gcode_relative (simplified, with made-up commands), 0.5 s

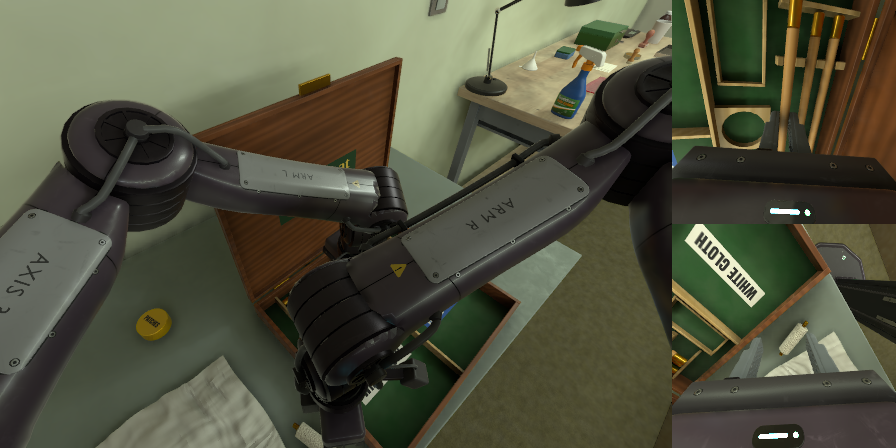R 260 -2 101, -1 0 -100, -99 -13 1, 55. L 520 -16 52, 15 14 -98, 71 67 21, 11. Base. Head 0 46. Camera 137 0 620, 69 0 -72, 0 -100 0

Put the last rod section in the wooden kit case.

T2 G91 G1 X2.7 Y2.6 Z-10.5 A0.0 B0.0 C0.0 S7.2
